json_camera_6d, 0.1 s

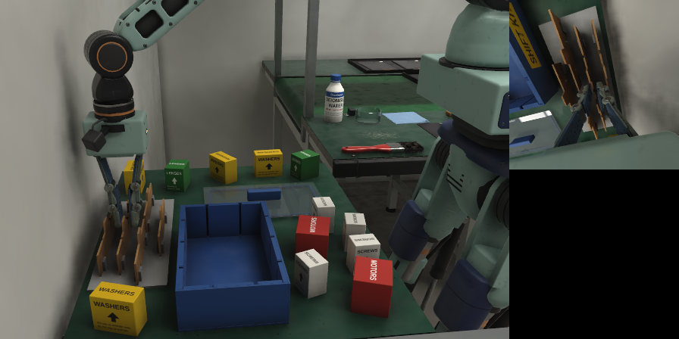R -227 80 855, -1 92 39, -99 4 -11, 14. Camera 1217, 0 -92 -39
{"arm": {"position": [-0.227, 0.080, 0.855], "rotation": [0.115, 0.386, -0.915, -0.993, 0.039, -0.108], "gripper": 0.014}}

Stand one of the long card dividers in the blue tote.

{"arm": {"position": [-0.227, 0.079, 0.855], "rotation": [0.115, 0.387, -0.915, -0.993, 0.039, -0.108], "gripper": 0.000}}
